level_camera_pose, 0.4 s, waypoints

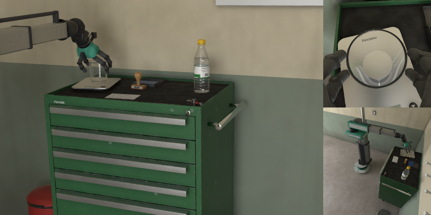R -293 418 2326, 25 79 56, 91 0 -41, 95, tips 19 -56 147, 18 55 147, -18 56 147, -18 -56 147. Camera 502, -1 25 97, 100 2 0
R427605831525579556591500459095t500500500i500500500m500500500r500500500

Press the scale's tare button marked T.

R422605817526579556591500458096m500501500
